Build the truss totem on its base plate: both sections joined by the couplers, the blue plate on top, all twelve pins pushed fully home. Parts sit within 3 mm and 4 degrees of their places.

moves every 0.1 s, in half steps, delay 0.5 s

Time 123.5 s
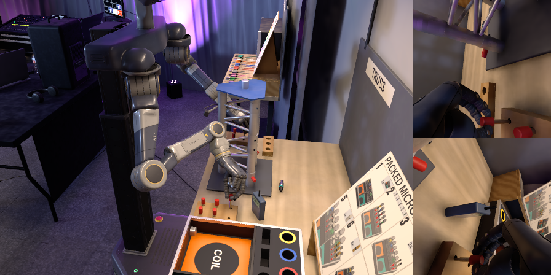C529 R521687489477587457590503457006t514534624i525557626m506553624r490541561l479540555e454650467 L545687612540587528443500582007t515464624i524440626m506444625r490460562l479461556e474626688

R520480511536492501500 L517480480480490529500
R522482510536494501500r499501499l500501499 L517482482478490530500r499499499l500499499
R521484508536494501500 L517482482477490528500
R521484508536492501500 L517484482477490528500
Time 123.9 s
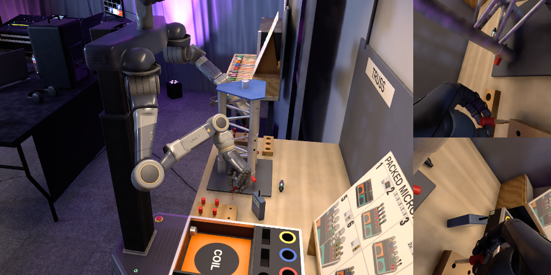C529 R526682492478595477592513464005t514535624i525558626m506553624r491541558l479541552e453650466 L548682608521596517438500578007t515465624i524441625m506444625r490460558l479460553e487616689

R519482509536492501500t504510497i498489496r500501499 L517484482478490530500r500499499l500499499
R520482511536492501500e509496495 L517482482478490530500
R520484511536492501500e511494495 L515482481477490528500
R522486510536494501500 L515484481478490530500
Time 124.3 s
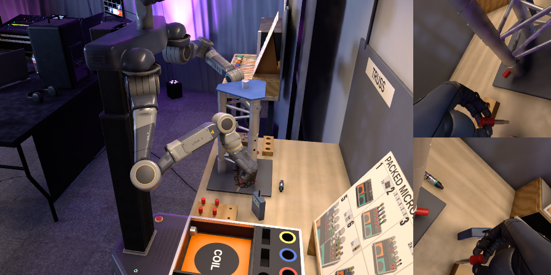C529 R531678495477597502594523474005t514535624i524558626m506553624r490542557l478542551e453651467 L551678604499600502432498574007t515465624i524441625m506444625r490458557l478459552e496607688

R522486510536494501500m500500501 L515486481478492530500
R522484510535492500500 L517486482479492527500
R519484509535492500500 L517486482479490527500
R519486509536494501500 L516484483480490529500
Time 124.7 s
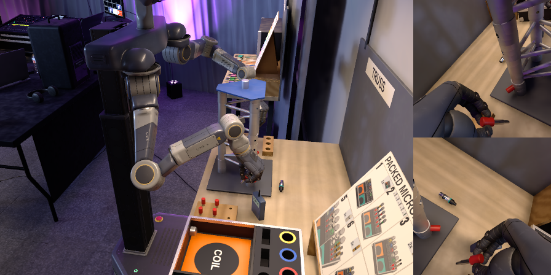C529 R536674498475593527595529487005t514535624i524558626m506552624r490543556l478542551e455650467 L555674599477596484428494569007t515465624i524441625m506444625r490458556l478458551e501608686

R520486511536494501500 L516486483480490529500
R521486512536492501500 L517486482479490527500
R521488512536492501500 L516488483477490528500
R521488512534492502500 L515488481478490530500e520520477
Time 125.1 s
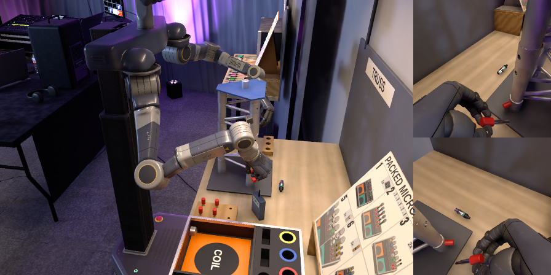C529 R541671501472582550595532501005t514535624i524558626m506553625r490543556l478542551e458650467 L558671594459585467425489565007t515465624i524441625m506444625r490458556l478458551e505615682

R521486512534492502500 L515486481480490529500
R519486513534494502500 L513486481480492525500
R513490515527496500500 L505490482483494520500
R505494517517496501500e512498505 L499494482490494516500
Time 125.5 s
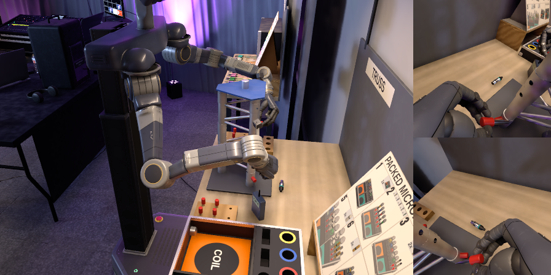C529 R546667504468565568594531515005t514535624i524558626m506553625r490543556l478542551e464650468 L562667589445567451424482562007t515465624i524441625m506444625r490458556l478458551e508621677

R498496515509498501500e504498501 L493496485494496508500
R495498512 L491498490
hold
R497500503
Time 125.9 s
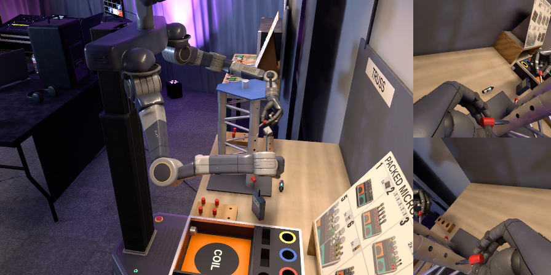C529 R550664507463547580593527527005t514535624i524558626m506553625r490543556l478542551e469649470 L564664585436548439424476561007t515465624i524441625m506444625r490458556l478458551e511625673

L497498499
hold
R498498501502502499500
R496500501507506502500 L498500501501500502500
